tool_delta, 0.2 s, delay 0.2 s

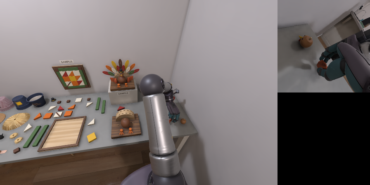R 245 637 459, -10 98 -18, 49 -11 -87, 20, tips 15 29 124, 23 64 125, 6 65 125, -10 40 66, -21 39 59. Base. Head -20 40. Camera 681, 0 64 77, 100 0 0

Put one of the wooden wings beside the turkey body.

R500500501500500500492t500504500i500496500m500496500r500500500l500500500 B500500500 E501500
